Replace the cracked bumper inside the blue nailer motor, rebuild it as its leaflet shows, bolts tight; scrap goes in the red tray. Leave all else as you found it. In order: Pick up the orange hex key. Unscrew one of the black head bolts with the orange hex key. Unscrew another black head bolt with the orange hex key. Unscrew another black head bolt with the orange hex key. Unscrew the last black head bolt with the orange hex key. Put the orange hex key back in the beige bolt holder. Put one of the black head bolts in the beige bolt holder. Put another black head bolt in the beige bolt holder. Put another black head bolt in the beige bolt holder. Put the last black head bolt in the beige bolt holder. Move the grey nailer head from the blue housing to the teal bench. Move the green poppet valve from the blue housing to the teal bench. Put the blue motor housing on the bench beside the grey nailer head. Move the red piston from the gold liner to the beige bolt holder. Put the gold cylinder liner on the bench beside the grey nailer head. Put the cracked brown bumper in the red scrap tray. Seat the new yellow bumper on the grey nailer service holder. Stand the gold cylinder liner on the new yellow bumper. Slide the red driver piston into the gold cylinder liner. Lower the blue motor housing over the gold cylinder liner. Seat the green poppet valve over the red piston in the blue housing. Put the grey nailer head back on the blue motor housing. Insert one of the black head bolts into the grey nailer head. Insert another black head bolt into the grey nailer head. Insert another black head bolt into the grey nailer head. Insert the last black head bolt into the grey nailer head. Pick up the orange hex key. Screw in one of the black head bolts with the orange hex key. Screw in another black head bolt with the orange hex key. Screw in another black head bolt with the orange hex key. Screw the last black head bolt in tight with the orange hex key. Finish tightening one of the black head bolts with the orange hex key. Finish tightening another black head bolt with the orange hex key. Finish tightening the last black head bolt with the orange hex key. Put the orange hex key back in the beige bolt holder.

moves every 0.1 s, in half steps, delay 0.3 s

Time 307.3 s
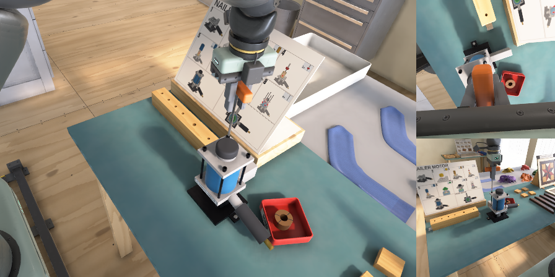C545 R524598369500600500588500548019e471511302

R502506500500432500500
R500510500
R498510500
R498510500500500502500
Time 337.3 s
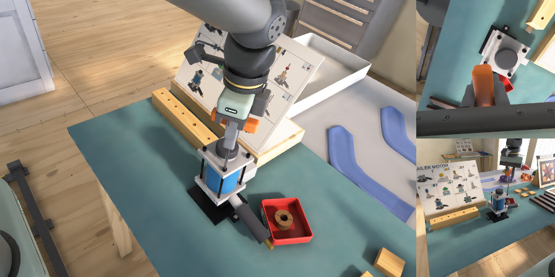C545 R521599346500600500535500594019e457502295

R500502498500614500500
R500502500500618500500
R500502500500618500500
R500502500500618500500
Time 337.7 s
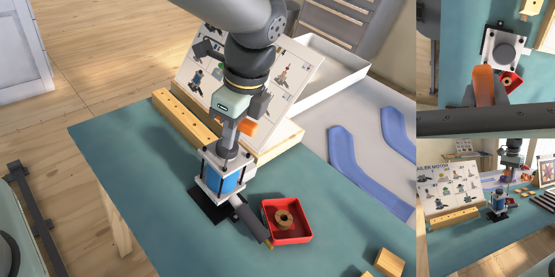C545 R521599345500600500566500575019e456502297

R500502500500616500500
R500502500500616500500
R500502500500616500500
R500502500500618500500
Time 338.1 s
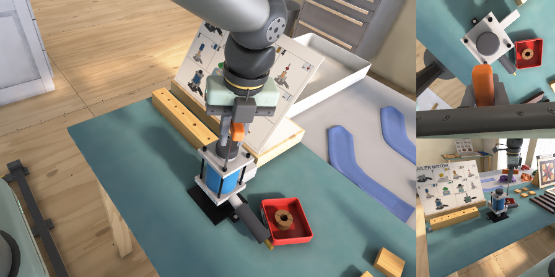C545 R521599345500600500600500496019e453501300

R500502502500618500500
R500502502500616500500
R500502502500616500500
R500502502500616500500
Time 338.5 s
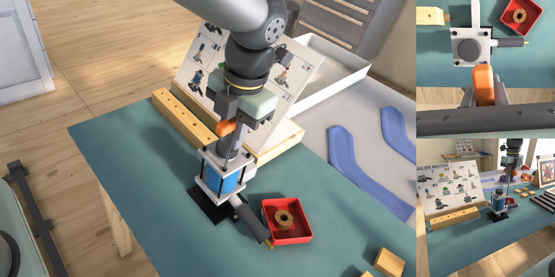C545 R521599345500600500560500420019e451500304

R500502502500616500500
R500502502500618500500
R500502500500616498500
R500502500500616500500e496500506
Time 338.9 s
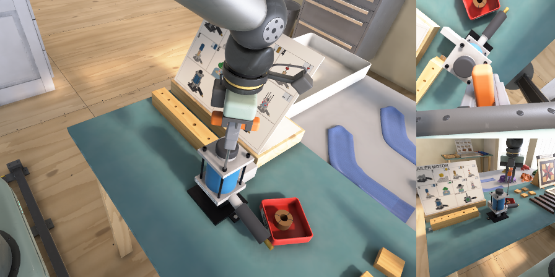C545 R521599345500600500477500403019e450500307

R502502500500616500500
R502502500500616500500
R502502500500616500500
R502502500500618500500
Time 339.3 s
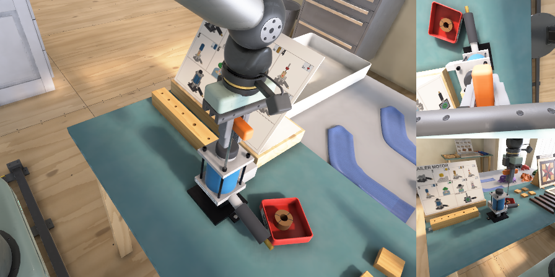C545 R521599346500600500410500457019e449500309

R502502500498618500500
R500502500498608500500
R500496500500566500500
R500488500500516500500
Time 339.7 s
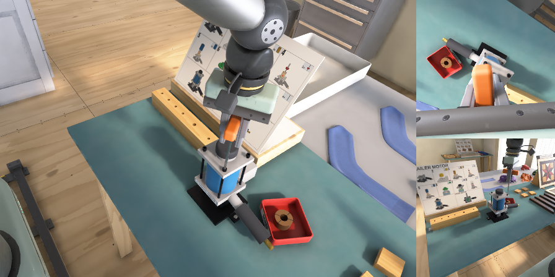C545 R521599346500600501409499542019e448500312

R500488502500454500500
R498496502500406500500
R498500500500388500500
R498500500500384500500
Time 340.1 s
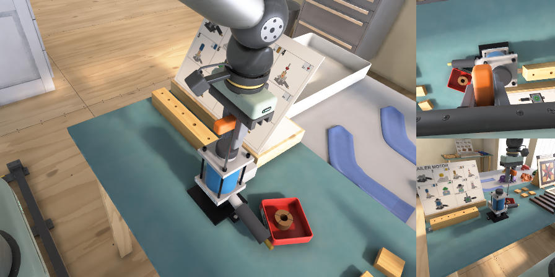C545 R521598346500600500441500581019e446500313

R498500500500384500500
R500500500500384500500
R500500498502384500500
R500500498500384500500
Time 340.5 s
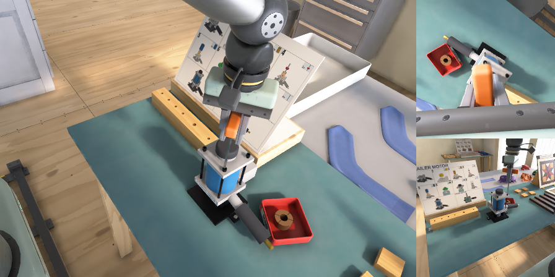C545 R521598346500600500401500515019e447500311

R500500500500384500500e510500482
R500500500500384500500
R500500498500384500500
R498500500500382500500
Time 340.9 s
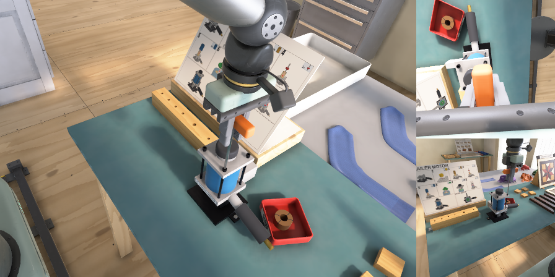C545 R521598345500600500425500434019e448500308

R500500500500382500500
R502500498500384500500
R502500498500384500500
R500500500500384500500
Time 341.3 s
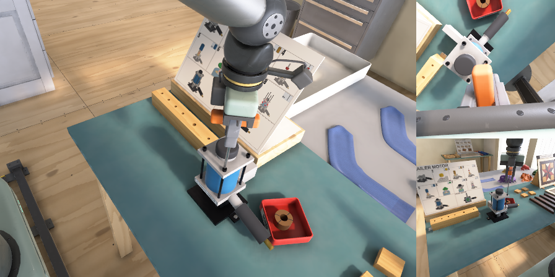C545 R521598346500600500504500400019e450500305

R500500500500384500500
R502500500500384500500
R502500500500384500500
R502500500500384500500
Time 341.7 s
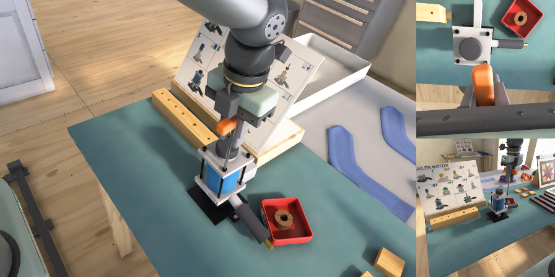C545 R521598345500600500580500440019e451500303

R500500500500384500500
R500500500500384500500e511504480
R500500502500382500500
R500502500500390500500
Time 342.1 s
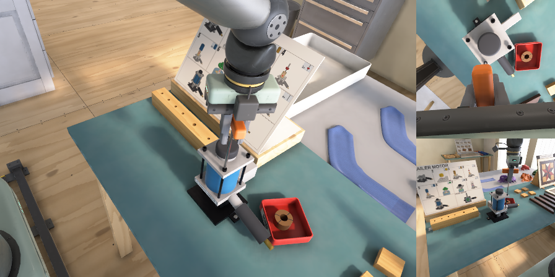C545 R521598345500600500597500523019e453501300

R500506500500432500500
R500510500
hold
R500502500500500500500
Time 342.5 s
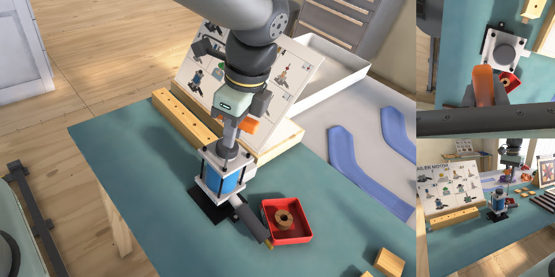C545 R521598345500600500545500589019e456502296

hold
hold
R500502500500550500500
R500502498500598500500
R500502500500616500500
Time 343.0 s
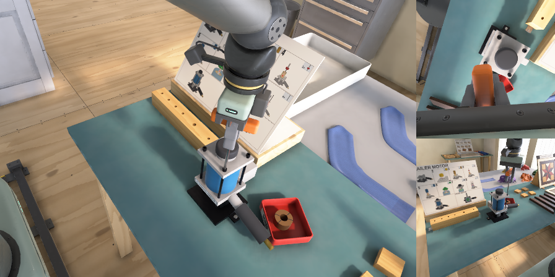C545 R521599345500600500536500593019e456502296

R500502500500618500500
R500502500500618500500
R500502500500616500500
R500502500500616500500
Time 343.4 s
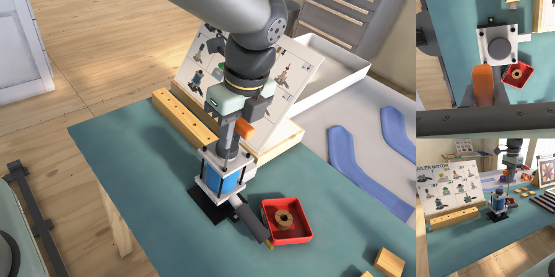C545 R521599345500600500587500549019e454501298

R500502500500616500500
R500502500500618500500
R500502500500616500500
R500502502500616500500
